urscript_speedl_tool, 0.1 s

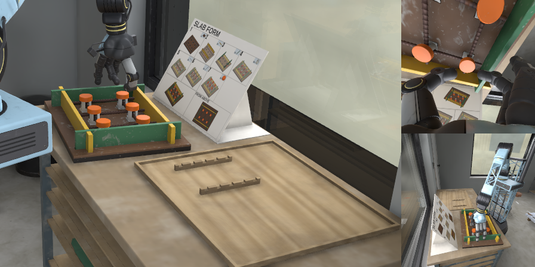R -202 666 1928, 11 99 8, -61 0 79, 41, tips 0 -35 158, 30 98 174, 0 30 160, -30 99 174. Camera 1556, 2 39 92, 100 -6 0

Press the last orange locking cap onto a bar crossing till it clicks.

speedl(in_tool([0.014, -0.038, -0.214, -0.01, 0.08, 0.00]), a=5)
rq_move(174)
set_thumb([0.000, 0.000, 0.000])
set_index([0.000, 0.014, -0.017])
set_middle([0.000, 0.000, 0.000])
set_ring([0.000, 0.028, -0.028])
